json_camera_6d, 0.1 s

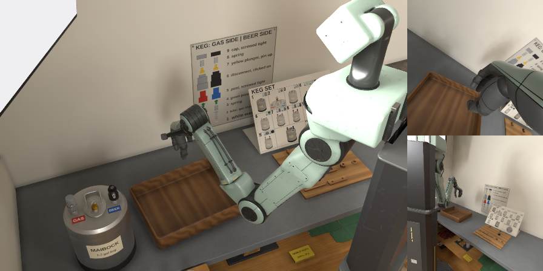R -81 54 1591, 2 77 64, -31 -60 74, 34, tips 19 30 148, 31 82 150, 8 83 150, -13 49 80. Base. Camera 2115, -3 -77 -64
{"arm": {"position": [-0.081, 0.054, 1.591], "rotation": [-0.951, 0.212, -0.223, -0.307, -0.599, 0.739], "gripper": 0.034, "thumb": [0.019, 0.030, 0.148], "index": [0.031, 0.082, 0.150], "middle": [0.008, 0.083, 0.150], "ring": [-0.013, 0.049, 0.080]}, "base": [0.000, 0.000, 0.000]}

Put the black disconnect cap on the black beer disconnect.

{"arm": {"position": [-0.033, 0.051, 1.616], "rotation": [-0.950, 0.221, -0.222, -0.312, -0.600, 0.737], "gripper": 0.034, "thumb": [0.019, 0.030, 0.148], "index": [0.031, 0.083, 0.150], "middle": [0.008, 0.082, 0.150], "ring": [-0.013, 0.049, 0.079]}, "base": [0.000, 0.000, 0.000]}
